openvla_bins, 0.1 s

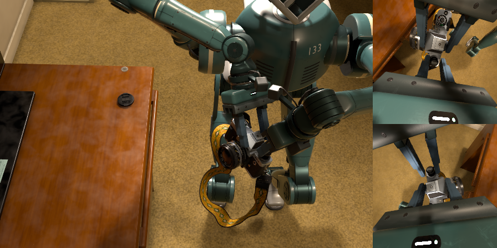R 156 33 1088, 20 96 21, -84 27 -46, 50. L 183 55 1063, -35 40 84, 84 -27 48, 25. Camera 1923, 1 -62 -78

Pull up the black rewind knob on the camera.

128 128 128 128 128 128 93 128 128 128 128 128 128 0
